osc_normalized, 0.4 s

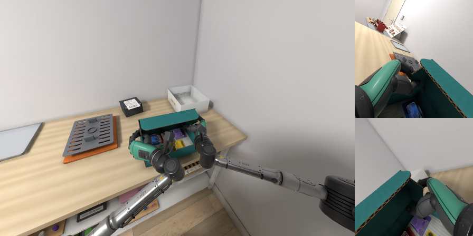R 593 -109 113, 79 56 -25, 60 -79 13, 41, tips 16 22 124, 23 77 124, 6 78 124, -10 41 62, -21 40 55. L 515 102 121, 96 13 -24, 10 -99 -13, 0, tips 23 -41 123, 25 -54 125, 8 -52 124, -10 -43 56, -22 -42 51. Base. Head -6 30. Camera 150 -9 480, 79 -9 -61, -10 -99 1

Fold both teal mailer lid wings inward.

[-0.120, -0.063, 0.012, 0.001, -0.001, 0.007, 0.11, 0.000, 0.000, 0.000, 0.004, -0.034, 0.011, 0.001, -0.025, 0.007, 0.000, 0.000, 0.014, -0.002, -0.005, 0.020, 0.000, 0.000, 0.000, 0.000, 0.000, 0.000, 1.00, 0.000, 0.000, 0.000, 0.002, -0.007, 0.006, -0.003, 0.013, -0.010, 0.000, 0.000, 0.000, 0.000, 0.000, 0.000, 0.000, 0.000, 0.000, 0.000, 0.000]
